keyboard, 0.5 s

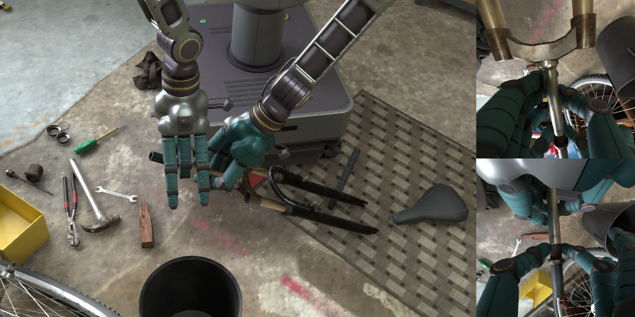R -72 1025 841, 1 99 -15, 19 -15 -97, 16, tips 0 -24 231, 37 124 232, 0 20 234, -37 124 232. L 7 1099 850, -49 86 -12, 6 -10 -99, 0, tips 0 9 230, 37 -7 235, 0 -13 235, -37 1 231. Camera 1402, 5 76 65, 100 -7 0

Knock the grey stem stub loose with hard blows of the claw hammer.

R> a14 s1 e3 x15 L> a13 s5 e3 index 0 1 -1
